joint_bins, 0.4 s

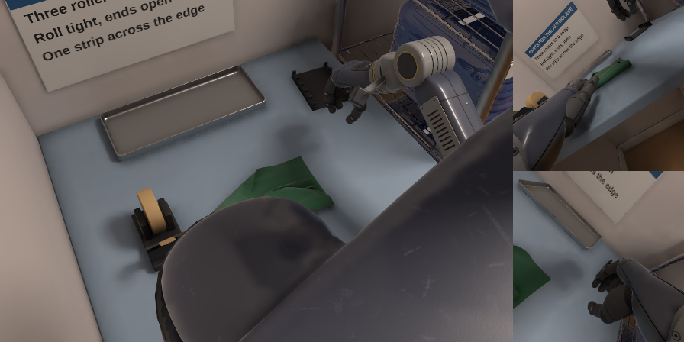R joints -3 13 5 104 8 -76 -13, 513 -176 940, 8 2 -100, 98 20 8, 24, tips 15 27 124, 24 66 125, 6 66 125, -10 40 66, -22 39 59. L joints -28 -25 -25 97 -78 -51 88, 328 34 818, 44 0 -90, -90 0 -44, 29, tips 56 -104 74, 27 -143 97, 4 -153 102, -18 -145 97, -40 -123 85. Torso joints 659. Base. Camera -54 265 1643, 57 -25 -78, -44 -90 -3

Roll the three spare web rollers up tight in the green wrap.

128 128 128 128 128 128 128 63 128 128 128 128 128 128 128 128 128 128 128 128 128 128 128 133 143 137 117 139 140 120 78 128 128 128 128 128 128 128 128 128 128 128 128 128 128 128 128 128 128 128
